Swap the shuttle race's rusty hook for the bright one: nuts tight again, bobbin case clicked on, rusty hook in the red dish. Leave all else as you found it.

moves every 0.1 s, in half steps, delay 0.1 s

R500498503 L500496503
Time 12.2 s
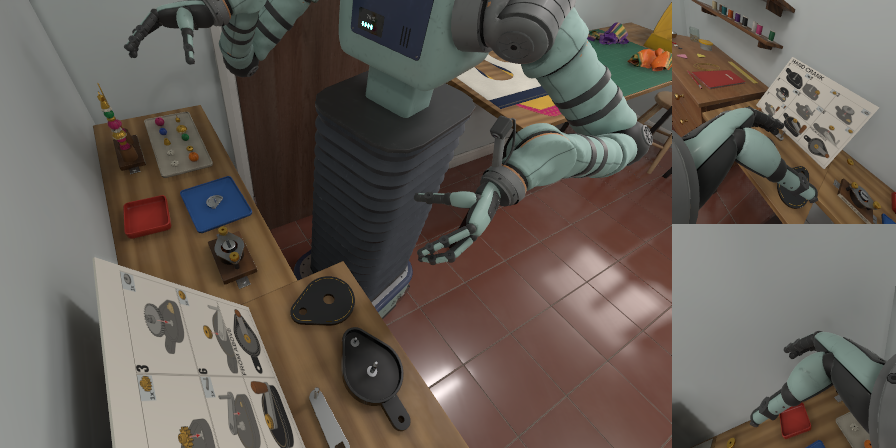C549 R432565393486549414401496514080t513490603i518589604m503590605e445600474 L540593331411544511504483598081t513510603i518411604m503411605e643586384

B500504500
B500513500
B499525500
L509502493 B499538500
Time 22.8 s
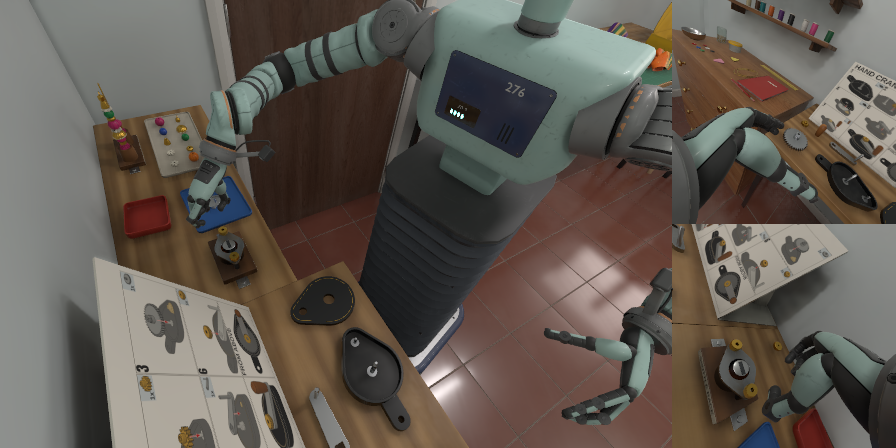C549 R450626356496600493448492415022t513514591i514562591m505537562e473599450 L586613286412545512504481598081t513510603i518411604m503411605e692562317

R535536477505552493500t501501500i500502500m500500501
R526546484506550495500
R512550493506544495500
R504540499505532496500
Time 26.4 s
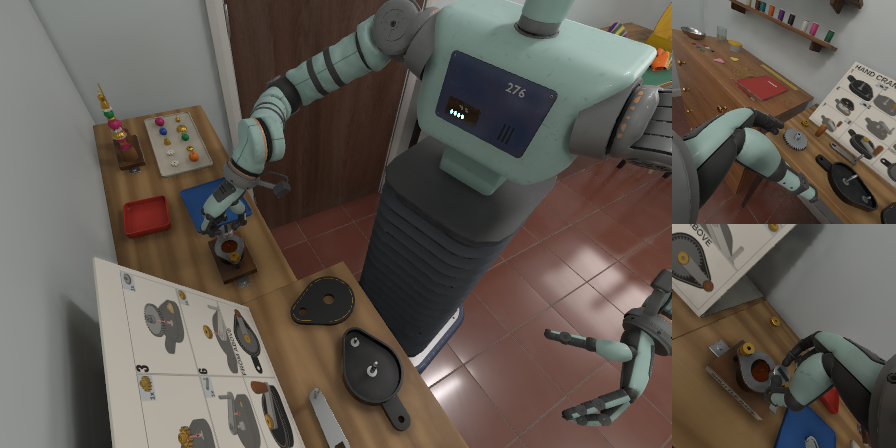C549 R455633357500600500417500444010t517524591i515556592m505538553e476605444 L586613286412545512504481598081t513510603i518411604m503411605e692562317

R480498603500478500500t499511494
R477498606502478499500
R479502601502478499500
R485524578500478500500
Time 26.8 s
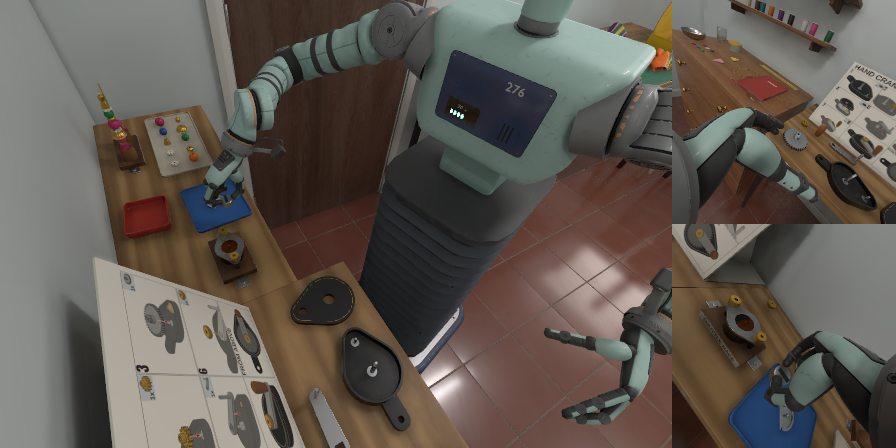C549 R451632378500600500428500430010t517524591i514556592m505538553e478597468 L586613286412545512504482598081t513510603i518411604m503411605e692562317

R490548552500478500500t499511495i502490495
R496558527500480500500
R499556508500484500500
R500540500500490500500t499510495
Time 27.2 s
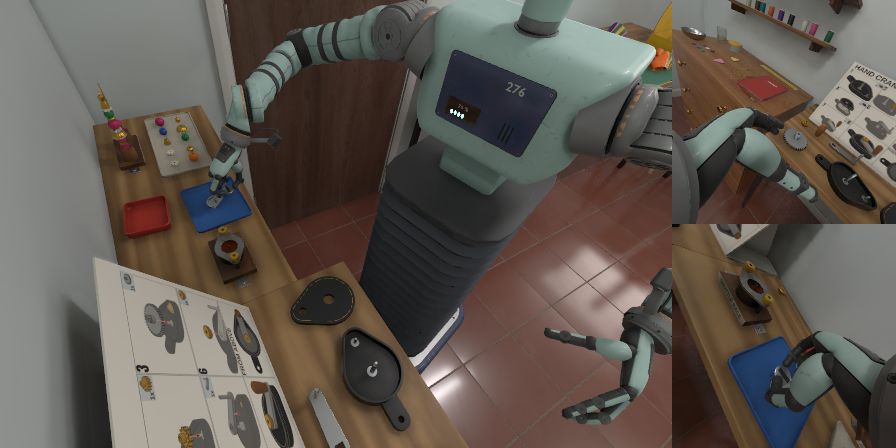C549 R448643391500600500442500419010t516524591i514556592m505538553e485595480 L586613286412545512504482598081t513510603i518411604m503411605e692562317

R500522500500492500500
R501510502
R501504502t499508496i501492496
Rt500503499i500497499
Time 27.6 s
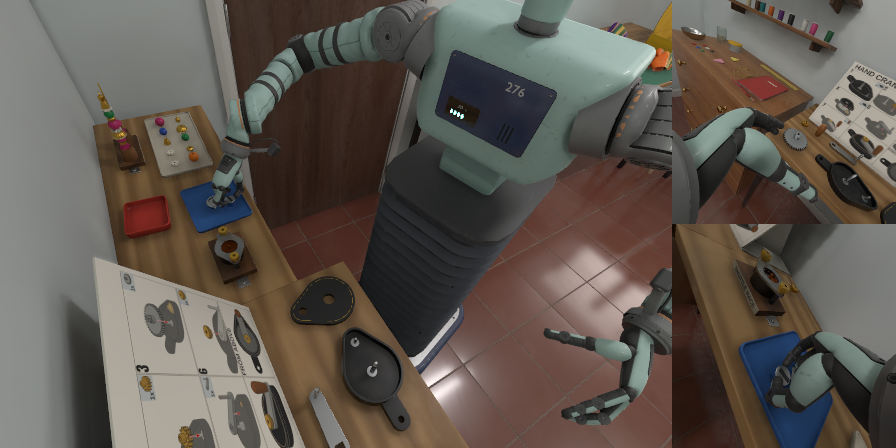C549 R448648391500600500446500416010t515524590i515556592m505538553e485596479 L586613286412545512504481598081t513510603i518411604m503411605e692562317

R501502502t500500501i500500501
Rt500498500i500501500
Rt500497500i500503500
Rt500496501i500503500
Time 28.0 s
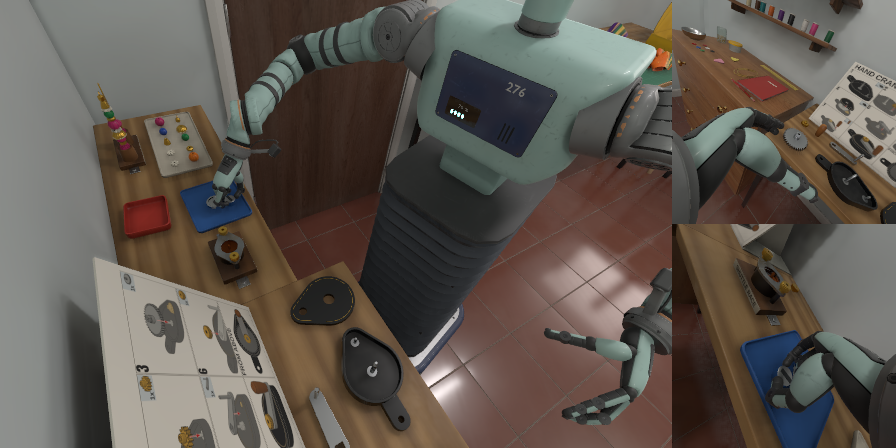C549 R448649391500600500446500416011t515523591i514556592m505538553e485597479 L586613286412545512504481598081t513510603i518411604m503411605e692562317

Rt500494501i500506500m500500501
Rt499495500i499505500m500499504
Rm500500505
Rm500500505
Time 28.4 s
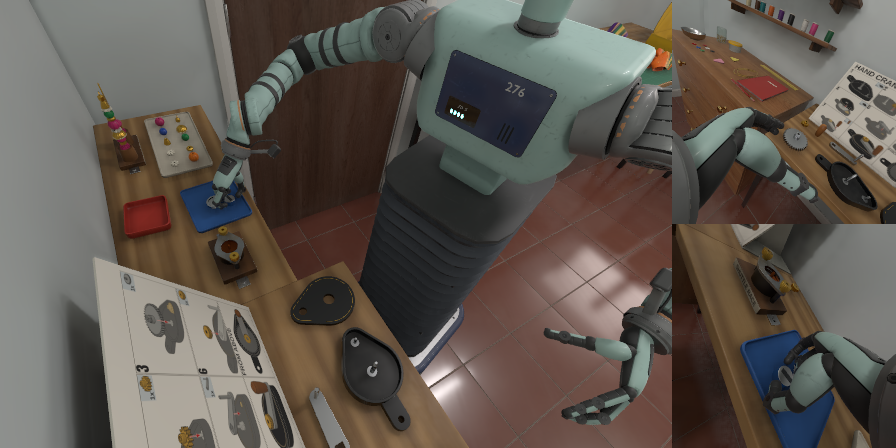C549 R448649391500600500446500416019t515518591i514562592m505538554e485597479 L586613286412545512504481598081t513510603i518411604m503411605e692562317

Rt499499500m500500505
Rm500499504
Rm500499503
hold
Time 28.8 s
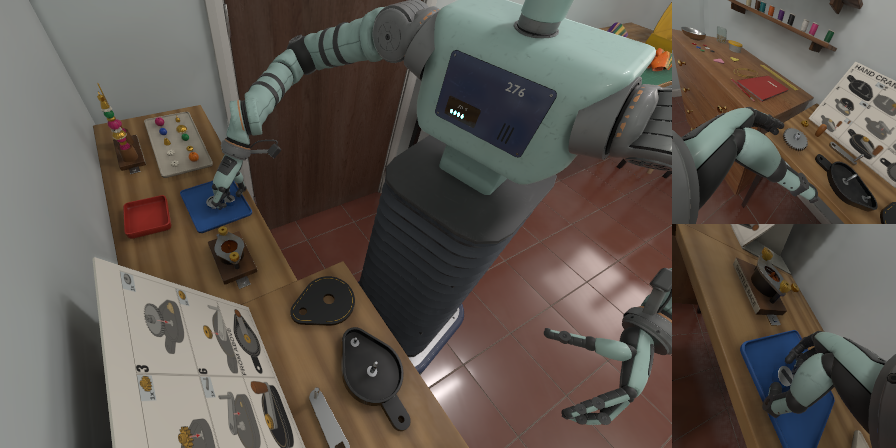C549 R448649391500600500446500416021t514516591i513563592m505537561e485597479 L586613286412545512504481598081t513510603i518411604m503411605e692562317

hold
R501486502
R501476502
R501474502
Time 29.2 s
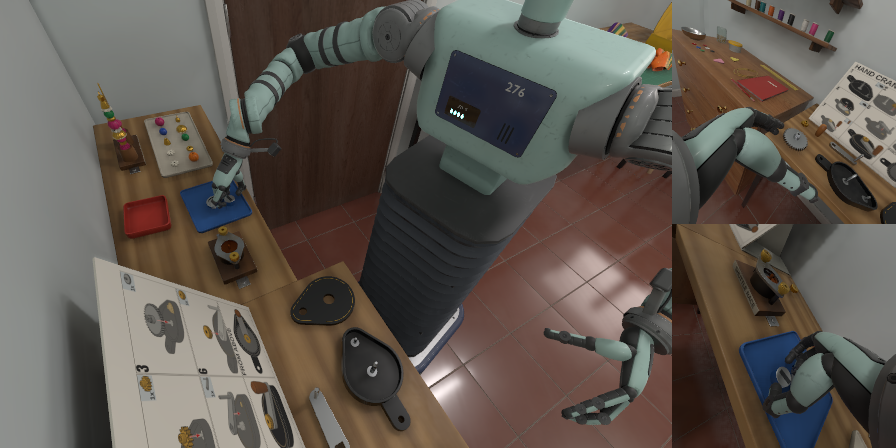C549 R448647391500600500446500416021t514516591i513563592m505536562e485596479 L586613286412545512504481598081t513510603i518411604m503411605e692562317

R501476502
R501484502
hold
hold
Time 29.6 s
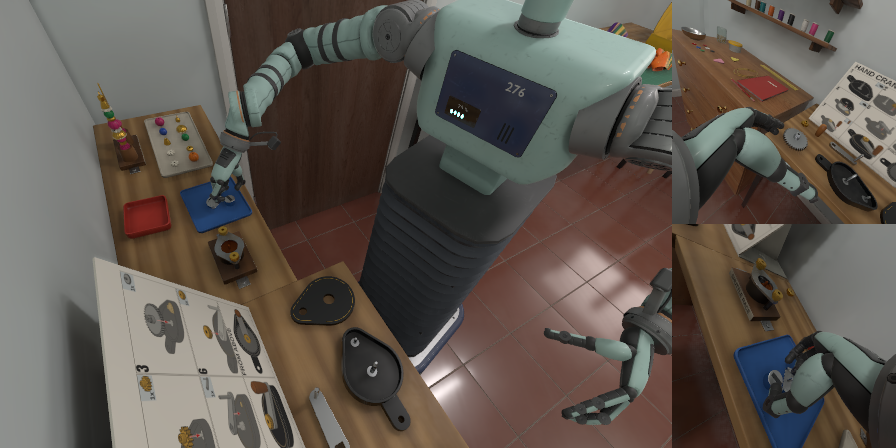C549 R448644391500600500446500416021t514516591i513563592m505536562e484593480 L586613286412545512504481598081t513510603i518411604m503411605e692562317

hold
Rt500498503i500503504m500500504
Rt500492510i501511511m499504520
Rt502482513i503520512m499524537
Rt500477510i504521508m500544538
Rt500481503i504514502m502545524
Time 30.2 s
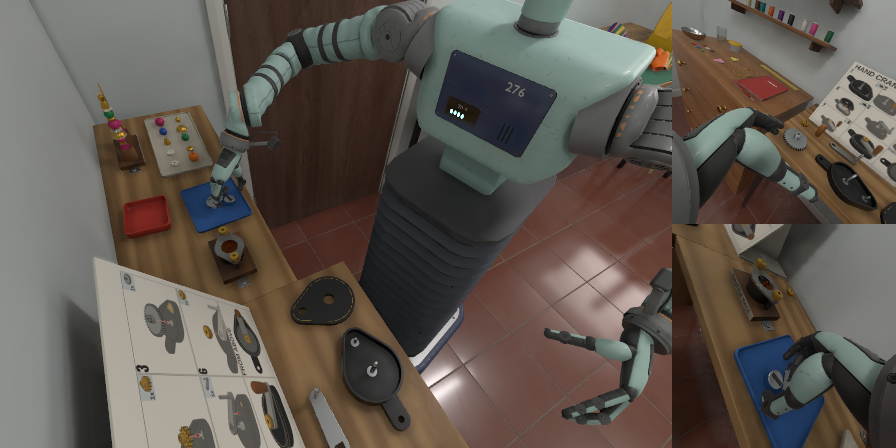C549 R448644391500600500446500416056t515500604i516583605m505554598e484593480 L586613286412545512504481598081t513510603i518411604m503411605e692562317

Rt498489500i503503501m501530508
Ri503501500m501518500
hold
R500494500500502500500t499504501i501497500m500497499
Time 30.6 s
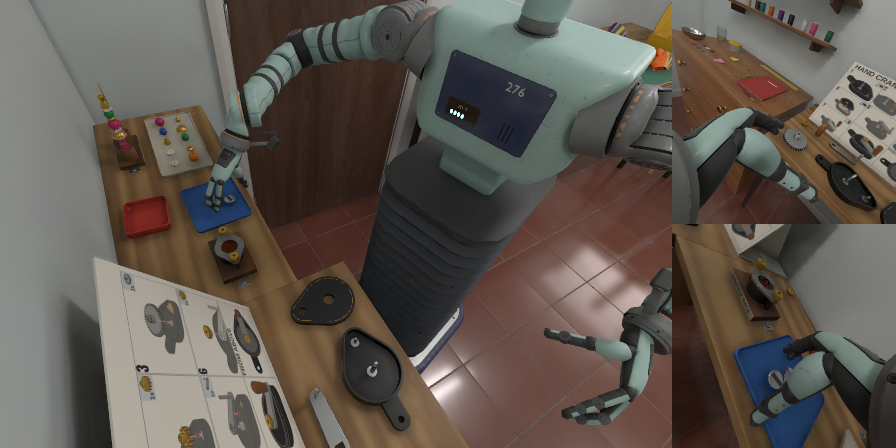C549 R448644391500600500446500416080t513489603i519588605m506586605e484593480 L586613286412545512504481598081t513510603i518411604m503411605e692562317

R500484500500512500500t500510502i501491501m500488500
R501472502500522500500t500513501i500487500
R502456499500532500500i500488500m500487500
R504444489500540500500t500509500i500489500m500488500
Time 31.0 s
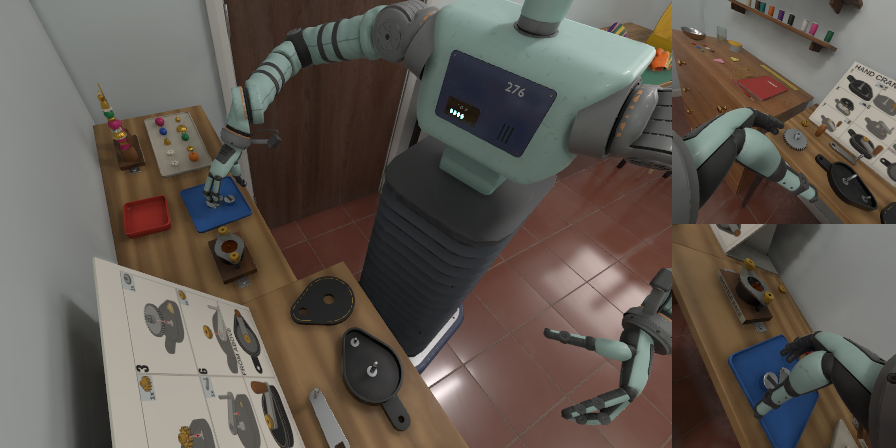C549 R448640391500600500436500423066t513498604i520577605m506577605e484593480 L586613286412545512504481598081t513510603i518411604m503411605e692562317

R512456460500544500500i500488500m500488500
R520476428502546499500t500503498i500488500m500488500
R521488411502544499500t500507499i500490500m500495500e473556383
R524494404500544500500t500511500i500495500m500495500
